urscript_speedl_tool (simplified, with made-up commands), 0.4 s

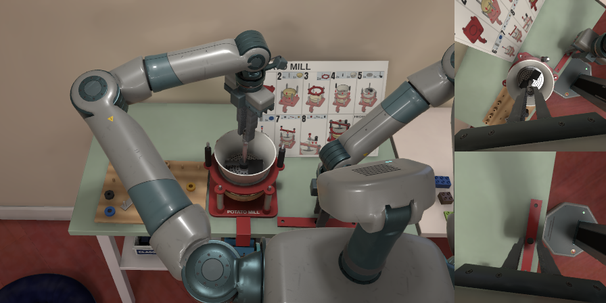R 273 1097 697, 0 100 0, -3 0 -100, 37. L 61 879 812, 0 100 0, 64 0 -77, 19. Base. Camera 1131, 1 76 65, 100 -1 0

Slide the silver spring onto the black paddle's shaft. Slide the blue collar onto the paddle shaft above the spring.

right: speedl(in_tool([0.000, 0.000, 0.000, 0.00, 0.00, 0.00]), a=5)
right: rq_move(182)
left: speedl(in_tool([-0.001, 0.000, 0.023, 0.00, 0.00, 0.00]), a=5)
left: rq_move(238)
set_base([0.000, 0.000, 0.000])
